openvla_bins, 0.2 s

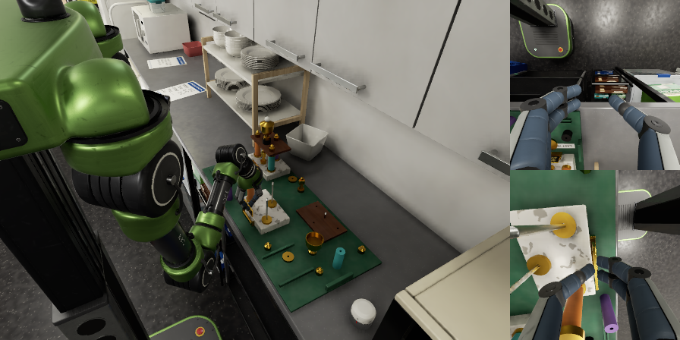R -23 122 1089, -6 80 59, -88 23 -41, 0, tips 0 -8 145, 12 9 146, -12 8 147. L -373 -102 1284, 0 78 62, -38 -57 73, 40, tips 0 29 145, 12 -28 146, -12 -28 147. Base. Camera 1856, -1 -78 -62

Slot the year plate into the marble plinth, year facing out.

127 131 129 142 128 125 0 128 128 128 128 128 128 128 128 128 128 128 128 128 128 128 80 128 128 128 128 128 128 128 128 128 128 128 128
